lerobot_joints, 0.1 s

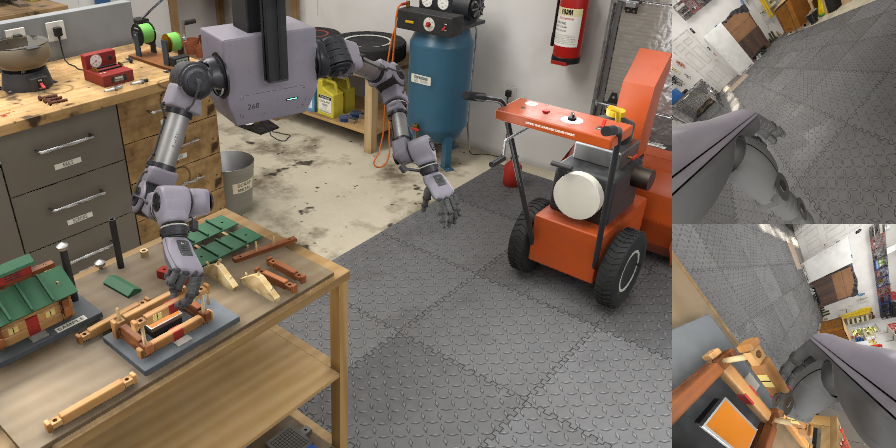R joints 12 31 107 16 -77 -20, 535 -474 865, 11 -46 -88, 95 30 -4, 12, tips 15 35 124, 22 62 125, 5 62 125, -12 43 56, -28 40 51. L joints -48 57 117 8 -30 50, 302 443 708, 0 0 -100, -100 0 0, 96, tips 15 12 123, 26 -105 124, 5 -106 125, -16 -106 122, -40 -102 103. Torso joints 374. Base. Camera 1783 -790 1755, -75 44 -49, 51 86 -1
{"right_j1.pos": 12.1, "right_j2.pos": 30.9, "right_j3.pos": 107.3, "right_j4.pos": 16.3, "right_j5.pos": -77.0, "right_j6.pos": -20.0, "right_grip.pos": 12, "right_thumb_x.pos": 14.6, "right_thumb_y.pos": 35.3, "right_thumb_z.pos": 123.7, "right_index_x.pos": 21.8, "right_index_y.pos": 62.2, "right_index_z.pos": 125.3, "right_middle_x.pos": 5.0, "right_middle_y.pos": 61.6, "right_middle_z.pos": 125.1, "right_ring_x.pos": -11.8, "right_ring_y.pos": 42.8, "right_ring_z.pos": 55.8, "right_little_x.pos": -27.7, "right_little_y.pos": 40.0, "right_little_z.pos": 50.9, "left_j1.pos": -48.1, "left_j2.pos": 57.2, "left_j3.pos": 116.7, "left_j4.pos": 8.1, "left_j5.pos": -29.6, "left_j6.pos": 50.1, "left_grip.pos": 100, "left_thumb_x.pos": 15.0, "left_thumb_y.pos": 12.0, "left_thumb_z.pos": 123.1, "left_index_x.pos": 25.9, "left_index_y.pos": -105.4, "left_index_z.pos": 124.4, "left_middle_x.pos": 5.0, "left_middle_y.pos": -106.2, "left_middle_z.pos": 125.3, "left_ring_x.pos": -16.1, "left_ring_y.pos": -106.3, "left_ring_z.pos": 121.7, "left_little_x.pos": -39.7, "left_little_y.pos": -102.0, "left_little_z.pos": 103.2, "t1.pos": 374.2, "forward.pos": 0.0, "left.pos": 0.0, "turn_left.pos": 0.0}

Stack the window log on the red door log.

{"right_j1.pos": 11.2, "right_j2.pos": 31.4, "right_j3.pos": 107.6, "right_j4.pos": 16.8, "right_j5.pos": -75.8, "right_j6.pos": -20.2, "right_grip.pos": 0, "right_thumb_x.pos": 20.7, "right_thumb_y.pos": 70.6, "right_thumb_z.pos": 105.5, "right_index_x.pos": 19.8, "right_index_y.pos": 41.2, "right_index_z.pos": 116.8, "right_middle_x.pos": 5.0, "right_middle_y.pos": 42.5, "right_middle_z.pos": 115.7, "right_ring_x.pos": -11.7, "right_ring_y.pos": 42.8, "right_ring_z.pos": 55.7, "right_little_x.pos": -27.4, "right_little_y.pos": 39.7, "right_little_z.pos": 51.1, "left_j1.pos": -48.1, "left_j2.pos": 57.1, "left_j3.pos": 116.8, "left_j4.pos": 8.2, "left_j5.pos": -29.6, "left_j6.pos": 50.0, "left_grip.pos": 100, "left_thumb_x.pos": 15.0, "left_thumb_y.pos": 12.0, "left_thumb_z.pos": 123.1, "left_index_x.pos": 25.9, "left_index_y.pos": -105.4, "left_index_z.pos": 124.4, "left_middle_x.pos": 5.0, "left_middle_y.pos": -106.2, "left_middle_z.pos": 125.3, "left_ring_x.pos": -16.1, "left_ring_y.pos": -106.3, "left_ring_z.pos": 121.7, "left_little_x.pos": -39.7, "left_little_y.pos": -102.0, "left_little_z.pos": 103.2, "t1.pos": 374.2, "forward.pos": 0.1, "left.pos": 0.1, "turn_left.pos": 0.0}
